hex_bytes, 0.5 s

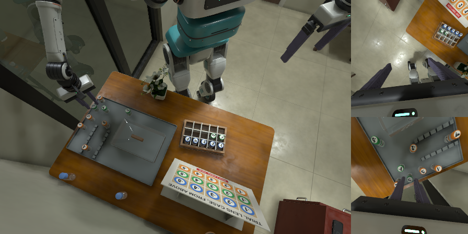R -390 775 373, 1 100 0, -83 1 -56, 32. L 425 472 423, 0 100 0, -93 0 -38, 128. Base. Camera 852, 1 93 37, 100 -1 0

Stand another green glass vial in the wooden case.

80780593C800800800C0D800800800800800800000800800800
